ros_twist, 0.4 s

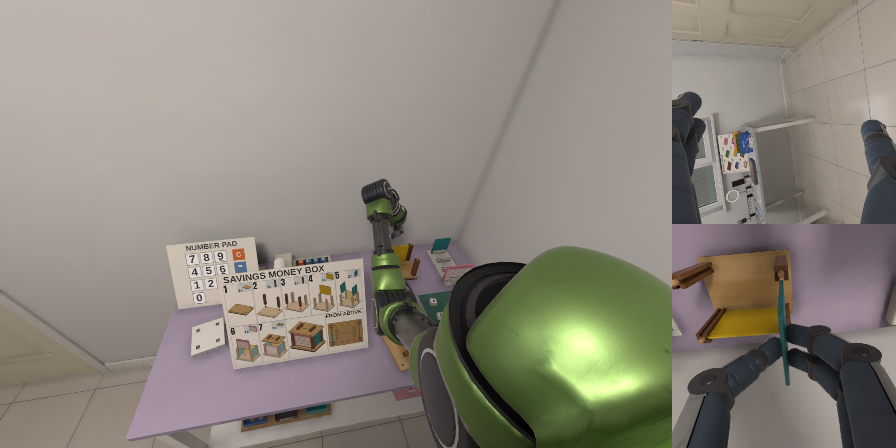R 557 -603 193, 12 -7 -99, 48 88 0, 0, tips 0 -8 145, 12 8 146, -12 8 146. L 446 487 201, 72 53 -44, -36 -26 -90, 126, tips 0 75 145, 12 -74 147, -12 -74 147. Base. Head -35 40. Camera 103 -50 834, 63 -44 -64, -57 -82 0

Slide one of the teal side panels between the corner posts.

right_twist: {linear: {x: -0.001, y: 0.001, z: -0.017}, angular: {x: 0.00, y: 0.00, z: 0.00}}
right_gripper: {position: 0.000}
right_thumb: {thumb_x: 0.000, thumb_y: 0.000, thumb_z: 0.000}
right_index: {index_x: 0.000, index_y: 0.000, index_z: 0.000}
right_middle: {middle_x: 0.000, middle_y: 0.000, middle_z: 0.000}
left_twist: {linear: {x: 0.000, y: 0.000, z: 0.000}, angular: {x: 0.00, y: 0.00, z: 0.00}}
left_gripper: {position: 0.126}
left_thumb: {thumb_x: 0.000, thumb_y: 0.000, thumb_z: 0.000}
left_index: {index_x: 0.000, index_y: 0.000, index_z: 0.000}
left_middle: {middle_x: 0.000, middle_y: 0.000, middle_z: 0.000}
cmd_vel: {linear: {x: 0.000, y: 0.000}, angular: {z: 0.000}}
head: {pan: 0.00, tilt: 0.00}
